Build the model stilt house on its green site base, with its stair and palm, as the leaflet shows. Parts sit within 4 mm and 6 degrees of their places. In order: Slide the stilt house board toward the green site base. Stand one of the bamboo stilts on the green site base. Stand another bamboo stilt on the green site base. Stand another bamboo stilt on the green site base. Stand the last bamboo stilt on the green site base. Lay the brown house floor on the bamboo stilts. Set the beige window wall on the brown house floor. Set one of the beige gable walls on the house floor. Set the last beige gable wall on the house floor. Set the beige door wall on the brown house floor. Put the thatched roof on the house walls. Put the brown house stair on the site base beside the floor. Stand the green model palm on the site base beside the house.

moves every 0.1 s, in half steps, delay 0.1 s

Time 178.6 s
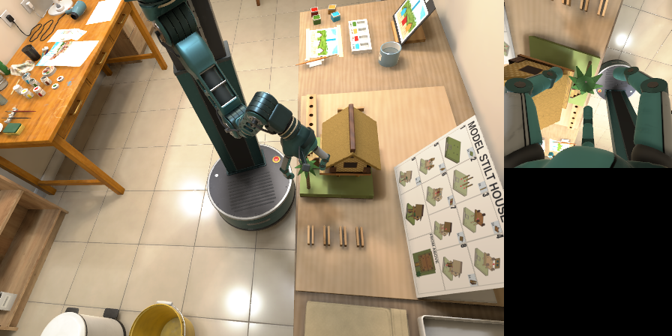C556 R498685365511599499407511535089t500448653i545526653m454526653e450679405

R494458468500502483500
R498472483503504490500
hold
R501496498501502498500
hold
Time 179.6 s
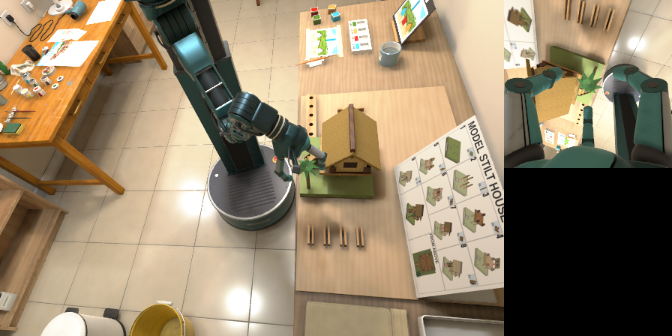C556 R498677360522598499409521537089t500448653i545526653m454526653e448677401

hold
hold
hold
hold
hold
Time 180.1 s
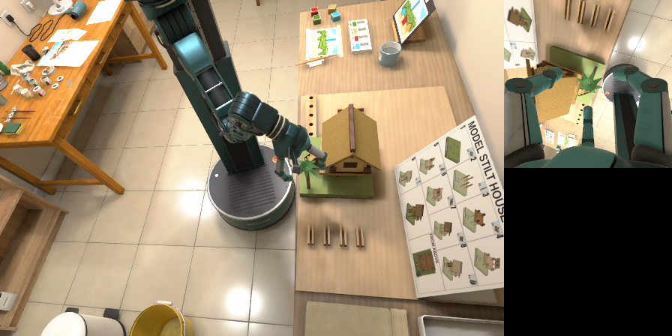C556 R498677360522598499409521537089t500448653i545526653m454526653e448677401

done
